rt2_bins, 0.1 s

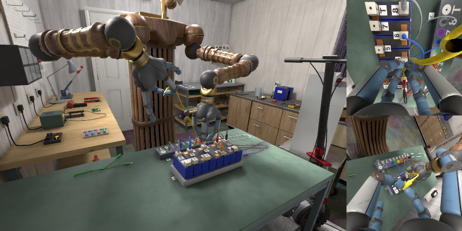R 505 -359 388, -17 69 -71, 97 22 -2, 6, tips 0 -13 162, 116 0 177, 0 13 161, -115 0 177. L 562 -160 153, 1 0 -100, -86 -51 -1, 6, tips 0 12 179, 14 1 179, 0 -14 180, -12 -1 180. Base. Camera 1030 -773 529, -71 62 -33, 65 76 1

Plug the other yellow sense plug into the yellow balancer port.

0 128 128 128 128 128 128 255 128 128 128 128 128 128 128 128 128 128 128 128 128 128 126 128 128 128 255 128 128 128 128 128 128 128 128 128 128 128 128 128 128 128
